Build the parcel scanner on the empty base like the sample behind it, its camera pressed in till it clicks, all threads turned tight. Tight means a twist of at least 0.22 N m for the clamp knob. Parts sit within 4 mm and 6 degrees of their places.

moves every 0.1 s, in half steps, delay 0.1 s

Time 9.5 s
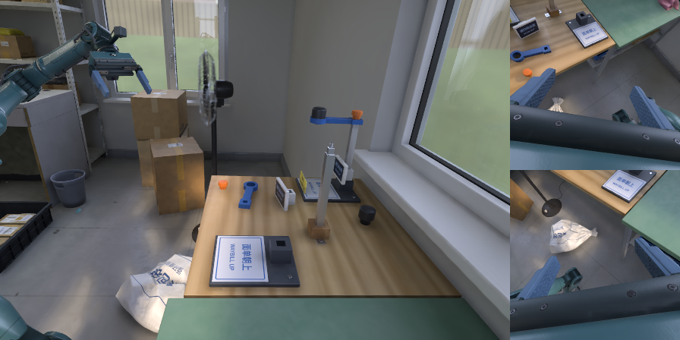C523 R404553324541567561581503442110e365564236 L410535452556564448433497425110e314538480

hold
R500496500 L500496500
R500486500e500486500 L500486500e500486500
R500472500e500470500 L500472500e500470500
R500458500e500460500 L500458500e500460500
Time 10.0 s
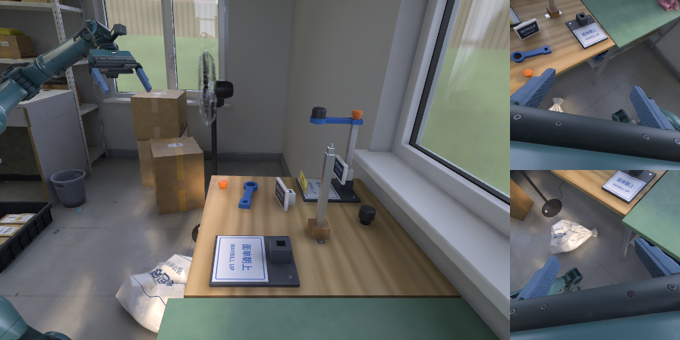C523 R404550324541567561581503442110e365562236 L410533452556564448433497425110e314537480

R500450500e502454501 L500450500e504456501
R500450500e502452501 L500450500e502456501
R500456500e500456500 L500454500e500456500
R500456500e500456500 L500456500e500456500
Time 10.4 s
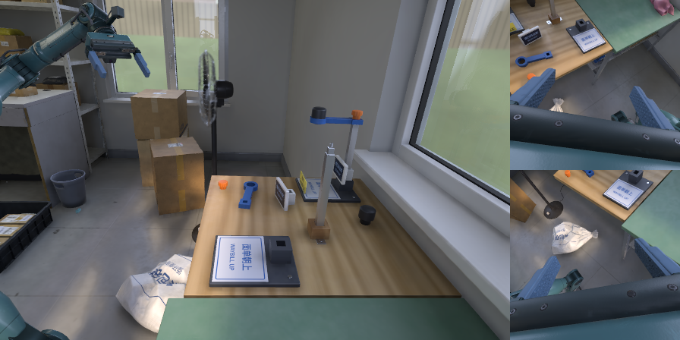C523 R404540324541567561581503442110e366553236 L410522452556564448433497425110e315528480

R500454500e500456500 L500456500e500456500
R500456500e500456500 L500456500e500456500
R500458500e500456500 L500456500e500456500
R500460500e499458498 L500460500e498458501
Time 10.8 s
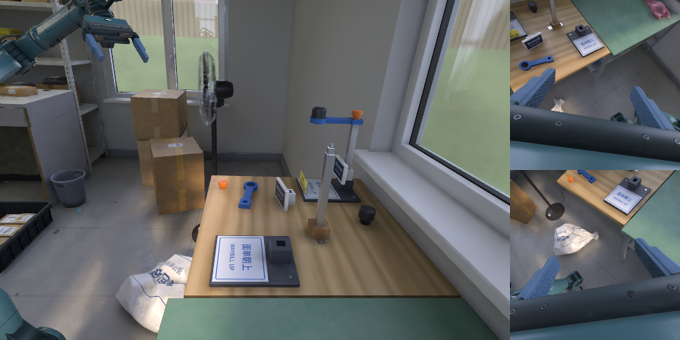C523 R404530324541567561581503442110e366543236 L410512452556564448433497425110e315518480

R500458500e500458500 L500458500e500458500
R500460500e498460499 L500460500e498458499
R500470500e495466497 L500472500e494460500
R500486500e495480497 L500486500e496474499
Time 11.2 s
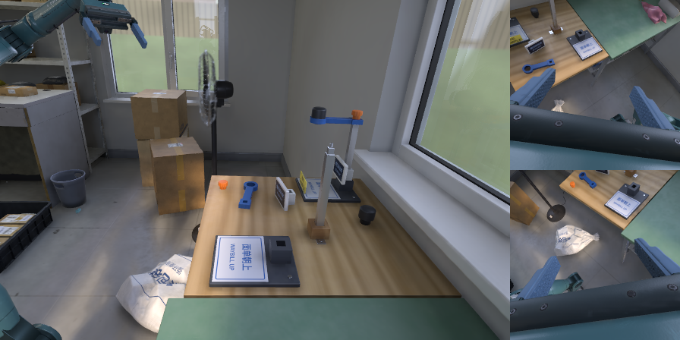C523 R404521324541567561581503442110e366533236 L410504452556564448433497425110e315508480

hold
R500500500
hold
L500498500
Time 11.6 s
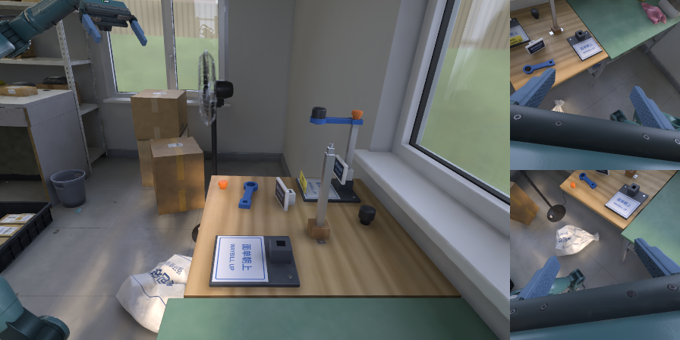C523 R404520324541567561581503442110e365531235 L410503452556564448433497425110e314505480

L500498500
B503501501
B512504505
B524508511
B535513516
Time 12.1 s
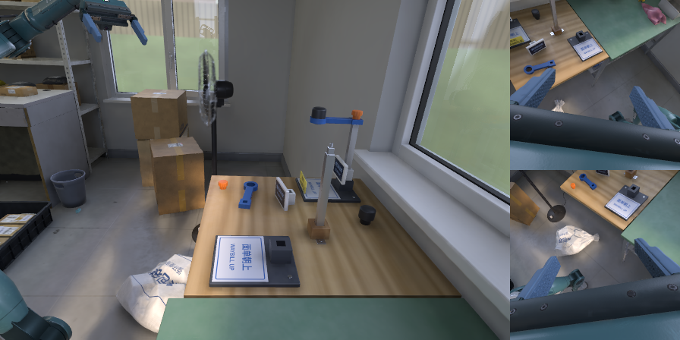C523 R405520325541567562582503442110e368531236 L411502453557564448434497425110e316505480

B544516520
R502500501 B551519523
B557521525
B559522526
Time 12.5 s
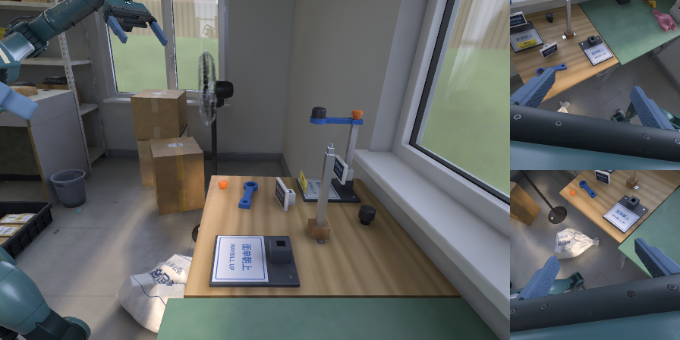C523 R426520334538567564585503447110e393531243 L424502462559564451438497421110e327505484

B560523527
B557522526
B554520525
B547517522
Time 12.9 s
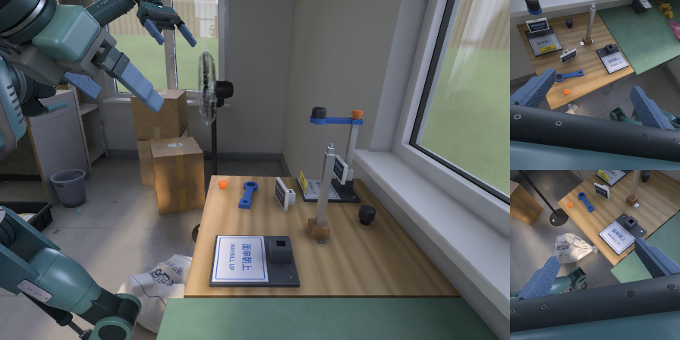C523 R455520350532567567589503454110e429531256 L442503477563564456445497417110e344505490

B538514518
B528510513
B518506508
hold
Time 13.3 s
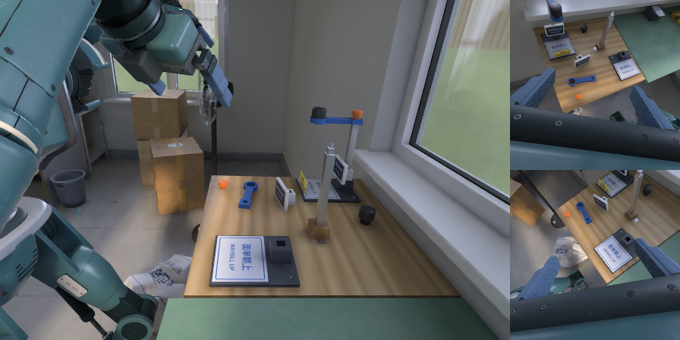C523 R473520362528567568591503460110e453531267 L454503488565564460450497414110e354505496

hold
hold
hold
hold
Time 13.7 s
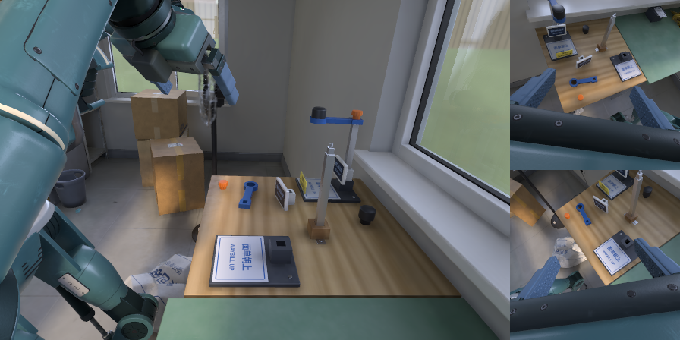C523 R474520362528567569592503460110e455531267 L454502488566564460450497413110e355505496

hold
hold
R500494479
R502488454
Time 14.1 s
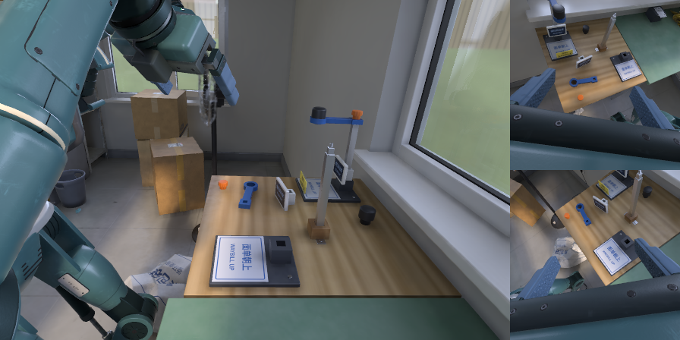C523 R475520362528567569592503460110e455531267 L454502489566564460450497413110e355505496

R503490431
R503498420
R501508431
R502512454
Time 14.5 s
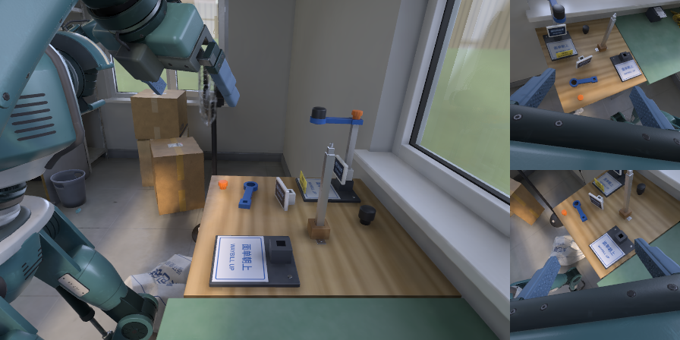C523 R475518349528567569592503460110e446532258 L454502489566564460450497413110e355505496

R502508479
R500502494
hold
hold
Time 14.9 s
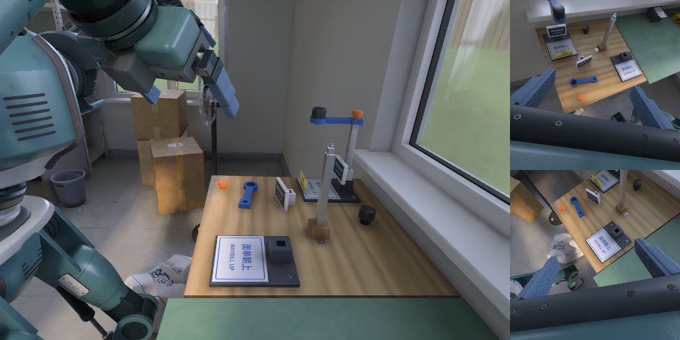C523 R476520342528567569592503460110e440533253 L455502489566564460450497413110e355505496

hold
L502502501
L509506502496498501500
L518514503492498502500e517508510
L526520503489496505500e527516515
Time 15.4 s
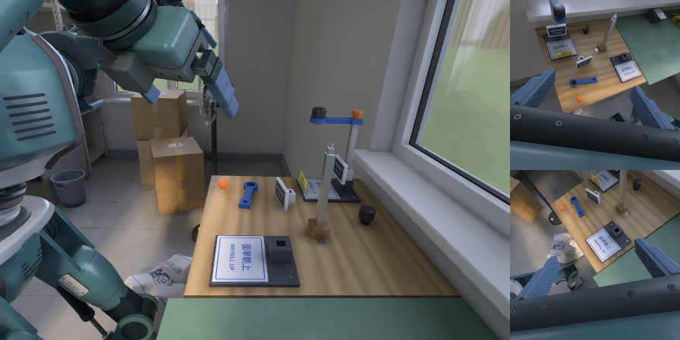C523 R475520342528567568592503460110e440533253 L456503489566564460451495413110e356505496

L535526505488496508500e536520519
L542534503486494508500e541524520
L553542498482494511500e550530521
L562546493481492514500e558530521
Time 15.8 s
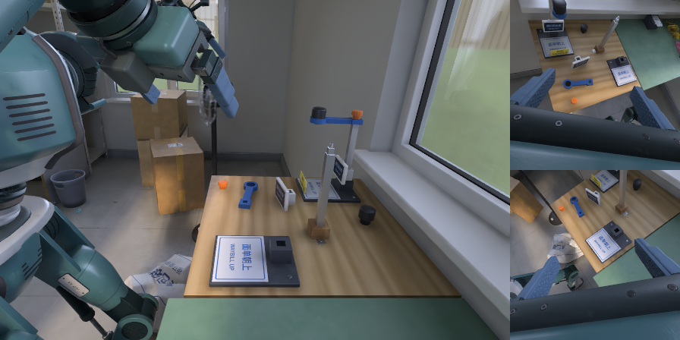C523 R475520342528567568592503460110e440533253 L464510489563563455455483412110e363510500

L573554486480492516500e568532520
L580558475482494517500e580530517
L585560464483494521500e589526513
L588564452486492523500e593524507
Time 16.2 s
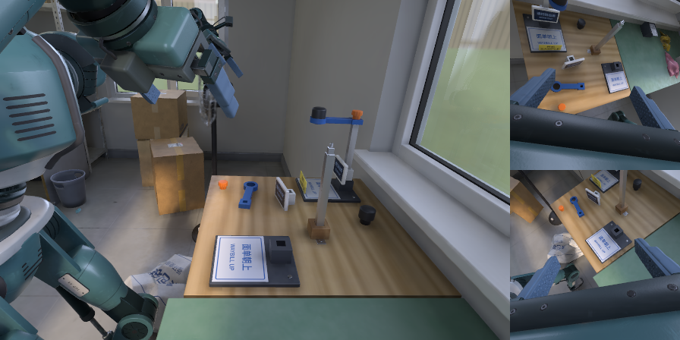C523 R475520342528567568592503460110e441533253 L481522485557564449462465414110e378516505

L591564441490492524500e599522499
Re497498497 L593564430492494525500e606514491
Re497498497 L590562421497494526500e605504483
Re499502498 L584558414505492524500e605498473
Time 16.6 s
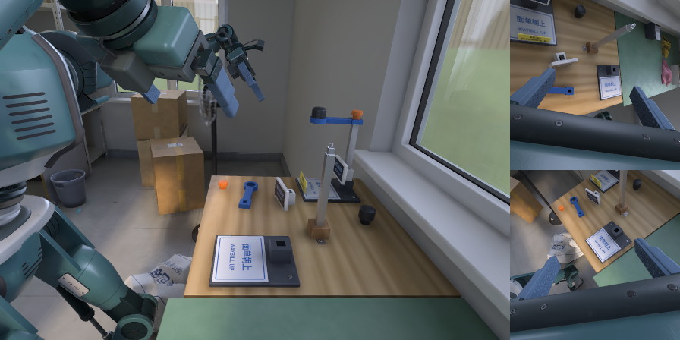C523 R475520342528567568592503460110e440533253 L501537472547570446475452416110e401521504

Re499500498 L580556407508492523500e604492464
L575550406512492520500e602488457
Re503504503 L567544406517492516500e596480448
L561540408520492513500e590474442
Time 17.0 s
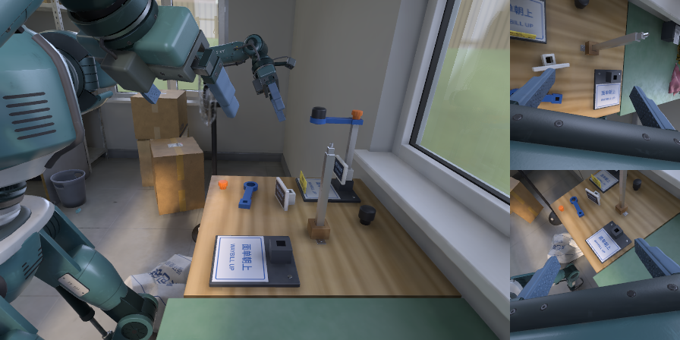C523 R476520342528567568592503460110e440532253 L518549451537581454487455412110e424520497

L555530416523492508500e582470437
L549522422524492504500e570466437
L545518429525490499500e561464435
L540514437526490497500e551466436
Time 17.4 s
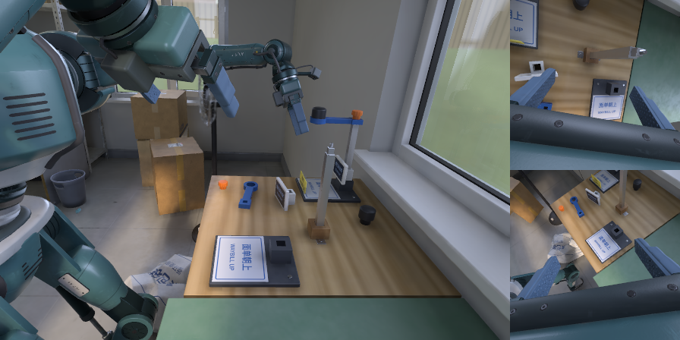C523 R475520342528567568592503460110e441533253 L530555433534589471495471404110e442513483

L536506444523492494500e543466438
L532500452521494492500e536472442
L528498461520494490500e529474446
L524496466518494491500e522476452
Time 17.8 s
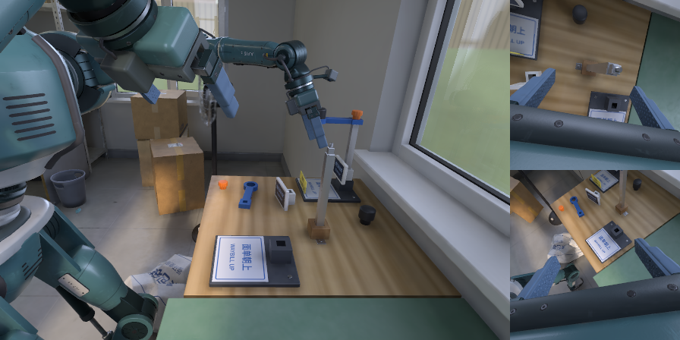C523 R475520342528567568592503460110e441533253 L538556421539591489500488401110e452506470

L519492472514494492500e516480460
L514492477510496493500e512484468
L513496486507498494500e508488477
L508498492505500496500
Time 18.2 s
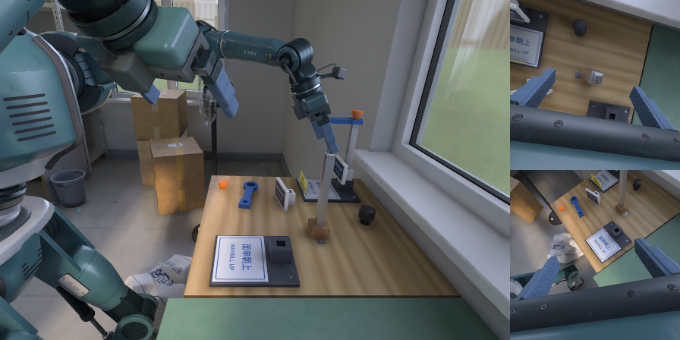C523 R475520342528567568592503460110e441533253 L542555416545589500504498400110e456502460

hold
hold
hold
L506522500
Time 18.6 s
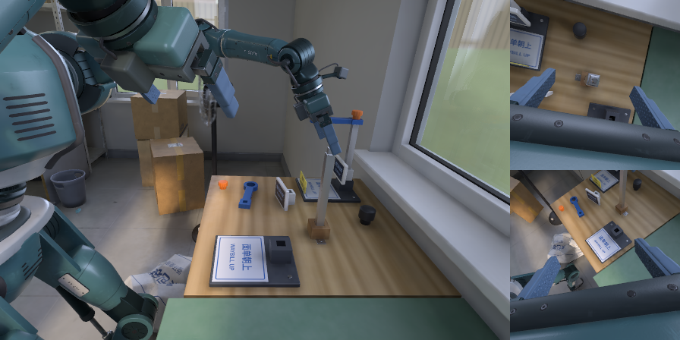C523 R475520342528567568592503460110e441533253 L543555415546589502504500400110e457501458

L513544501500498500460
L515556502500498500460
L515556502500500500460
L513552501500500500460
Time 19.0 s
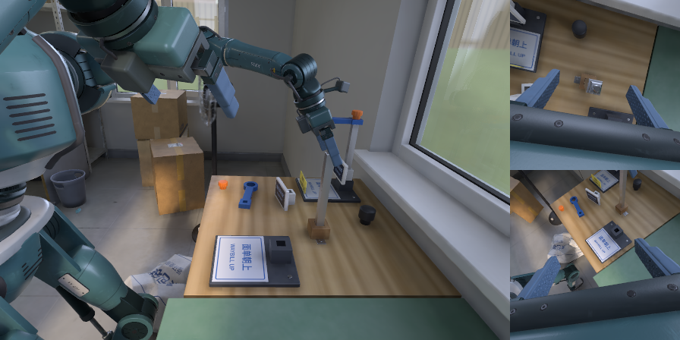C523 R476520342528567568592503460110e440533253 L545564415546589502504500400094e459505457

L511544501500500500460
L506526500499500498460
L502510499500500500461
L500500500500500500500
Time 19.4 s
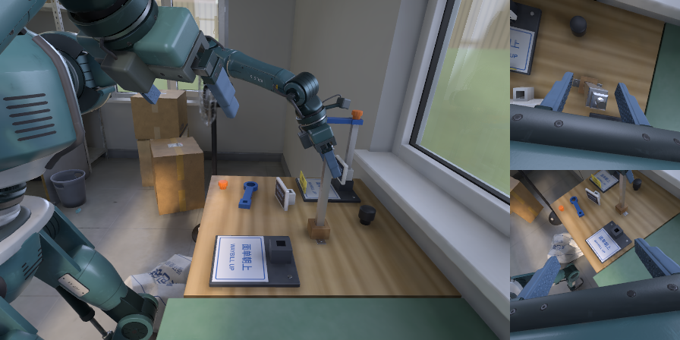C523 R476520342528567568592503460110e440533253 L547572416546589502504500400058e460510455

L500498500500500500460
L500498500500500500460
L500498500500500500465
hold
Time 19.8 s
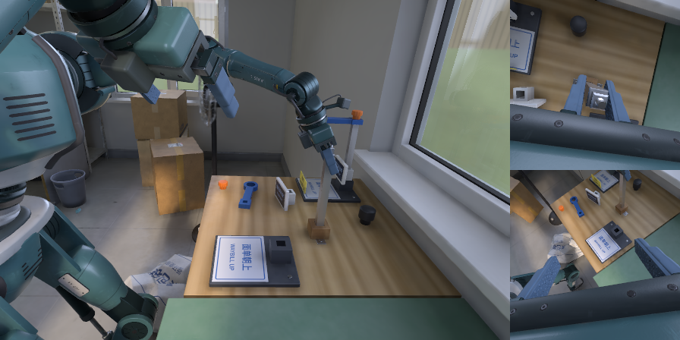C523 R475520342528567568592503460110e440533253 L547572416546589502504500400022e460510455

hold
hold
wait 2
L500476500
L500452500
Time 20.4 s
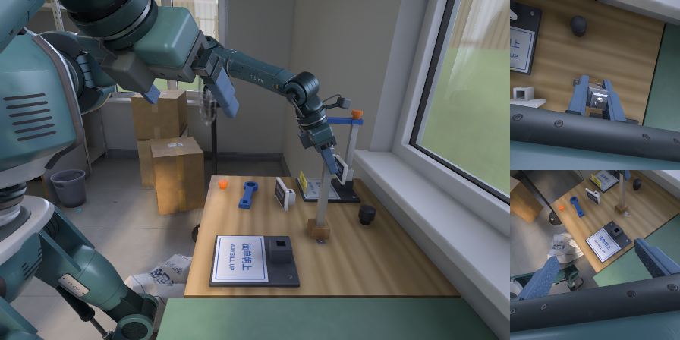C523 R476520342528567568592503460110e441533253 L547571416546589502504500400020e460510455

L500438500
L498440499
L486450487
L472462473
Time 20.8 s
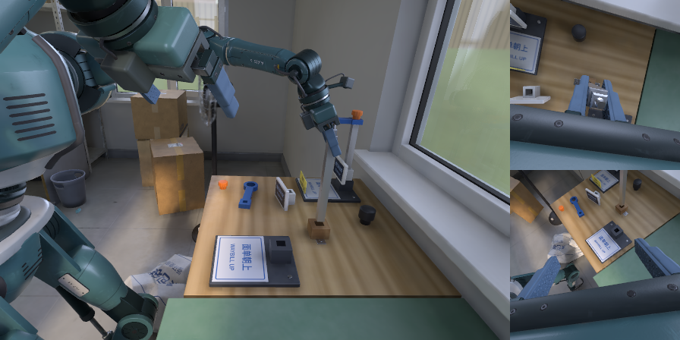C523 R476520342528567568592503460110e441533253 L547558415546589502504500400020e459505455

R500500500 L452470455
L438472441
L429478433
L426482429e492466488
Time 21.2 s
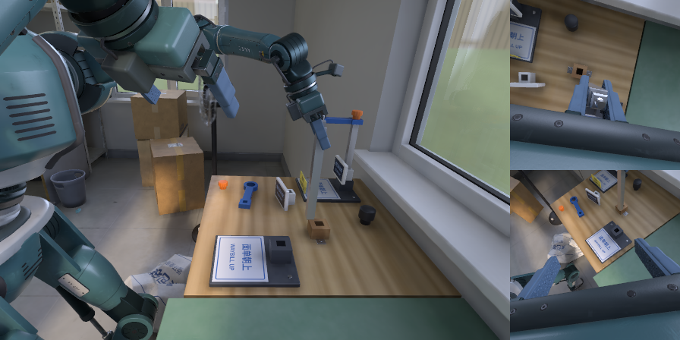C523 R476520342528567568592503460110e441533253 L536552404546589502504500400020e457499456

L429488433e495468483
L435494437e498476480
L452504453
L469510471
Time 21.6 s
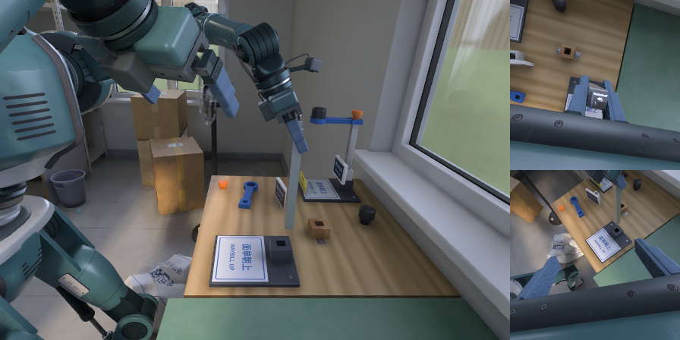C523 R476520342528567569592503460110e440533253 L521550390546589502504500400020e456492453

L484508486
hold
hold
hold
L501512498
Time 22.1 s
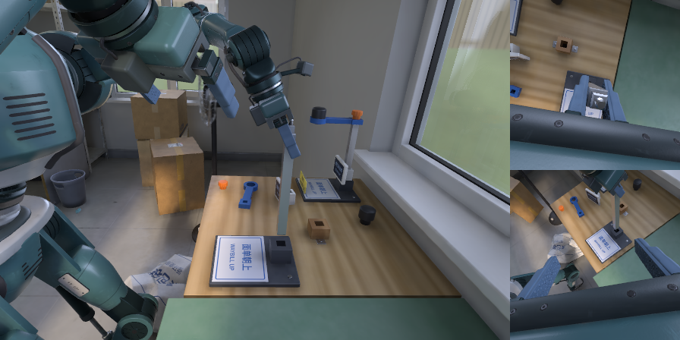C523 R476520342528567568592503460110e440533253 L518551387546589502504500400020e457492451

L503524495
L503530497
L501526498
L499520498
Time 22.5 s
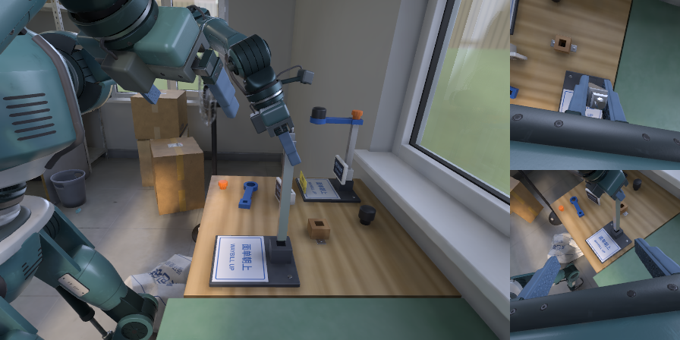C523 R476520342528567568592503460110e440533253 L519556387546589502504500400020e458494450

L499514498
L500512500
L500510500
L500506500500500500500
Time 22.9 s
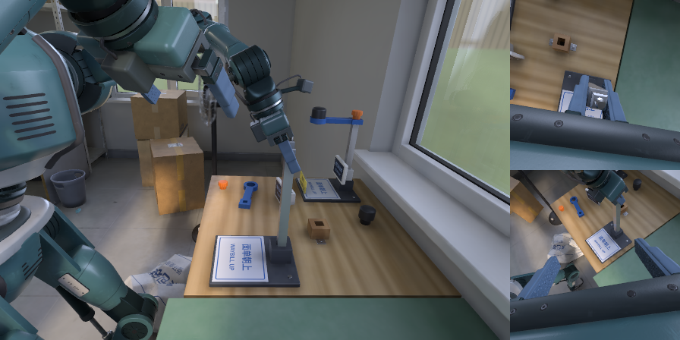C523 R476520342528567568592503460110e440533253 L519559386546589502504500400020e458495450

hold
hold
hold
L500510500
L499522498
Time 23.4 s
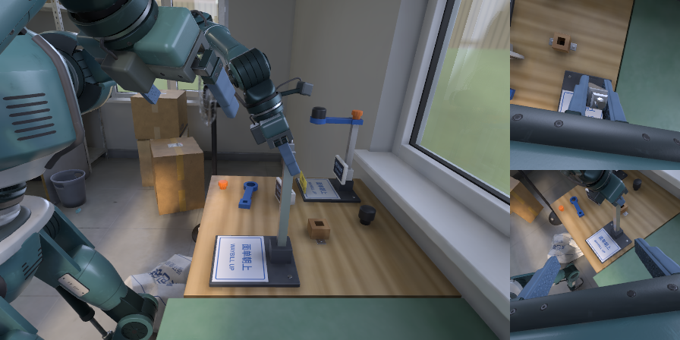C523 R476520342528567568592503460110e440533253 L519560386546589502504500400020e459496450

L499528498
L499528498
L500524500
L500522500498500501500
